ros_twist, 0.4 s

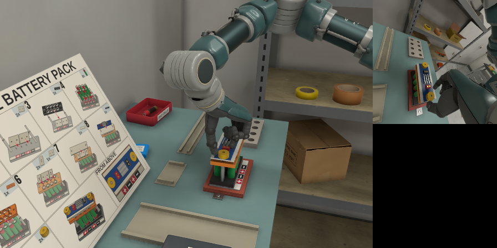R 450 -42 113, 1 -1 -100, -58 -82 0, 20, tips 15 22 124, 16 72 126, 6 43 74, -10 40 66, -21 39 60. Base. Camera 289 666 517, 30 -85 -44, -94 -33 0

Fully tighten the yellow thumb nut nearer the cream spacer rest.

twist: {linear: {x: -0.003, y: -0.001, z: -0.019}, angular: {x: 0.00, y: 0.00, z: 0.00}}
gripper: {position: 0.009}
thumb: {thumb_x: -0.001, thumb_y: 0.014, thumb_z: 0.000}
index: {index_x: -0.001, index_y: -0.016, index_z: 0.000}
middle: {middle_x: 0.000, middle_y: 0.000, middle_z: 0.000}
ring: {ring_x: 0.000, ring_y: 0.000, ring_z: 0.000}
little: {little_x: 0.000, little_y: 0.000, little_z: 0.000}
cmd_vel: {linear: {x: 0.000, y: 0.000}, angular: {z: 0.000}}
